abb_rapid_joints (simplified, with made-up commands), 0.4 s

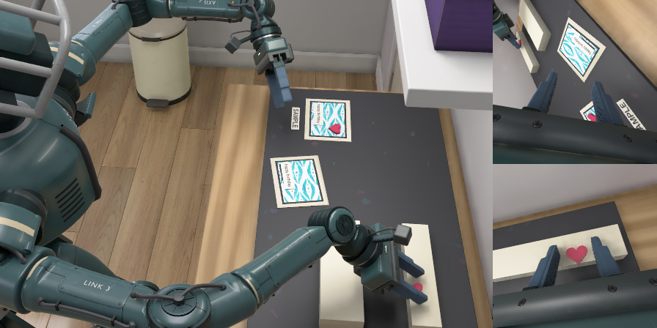R joints 91 23 -96 67 -131 57 64, 730 -158 919, 76 -8 -65, -9 -100 1, 46. L joints 92 70 -83 90 -50 67 -145, 511 278 985, 24 -72 -65, -22 61 -76, 50. Torso joints 296. Base. Camera 440 -876 1898, 0 72 -69, 100 0 -1
T_ROB_R: MoveAbsJ [91.3,23.5,-95.7,67.4,-130.5,57.1,63.5], v10, fine, tool0;
T_ROB_R: g_MoveTo 46.3;
T_ROB_L: MoveAbsJ [91.6,69.8,-83.1,90.4,-50.0,67.5,-145.4], v10, fine, tool0;
T_ROB_L: g_MoveTo 49.7;
Set_torso [296.2];
Set_base [0.0,0.0,0.0];

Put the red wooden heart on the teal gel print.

T_ROB_R: MoveAbsJ [90.6,22.9,-95.8,65.9,-130.9,56.0,63.3], v20, fine, tool0;
